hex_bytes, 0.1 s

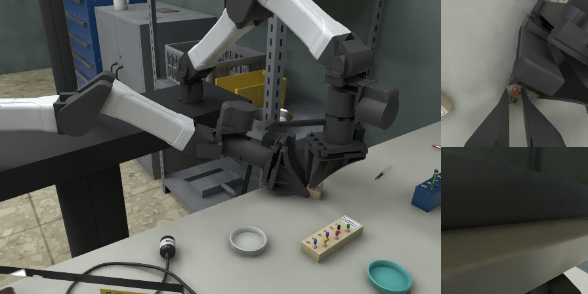R 180 453 686, 91 15 -39, 39 1 92, 39. L 183 422 670, 0 100 0, -20 0 98, 16. Camera 461, 0 46 89, 100 0 0

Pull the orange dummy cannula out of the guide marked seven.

8017FB8008008008008B98008078037FB80180FF76
